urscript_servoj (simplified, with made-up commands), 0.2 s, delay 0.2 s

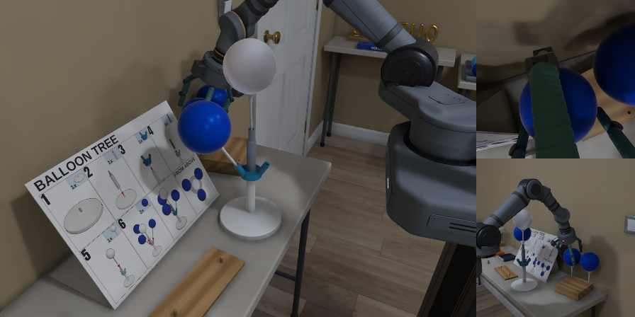R joints 59 -50 44 91 8 27 -44, 669 -189 949, 40 4 -91, 25 -96 8, 127. Torso joints 796. Base. Camera 247 729 1440, 26 -81 -53, -95 -30 -1
servoj([1.0370, -0.8803, 0.7601, 1.5868, 0.1361, 0.4629, -0.7612])
rq_move(2)
set_torso([0.796])
set_base([0.000, 0.000, 0.0000])

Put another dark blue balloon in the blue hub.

servoj([1.0393, -0.8823, 0.7592, 1.5892, 0.1380, 0.4597, -0.7614])
rq_move(46)
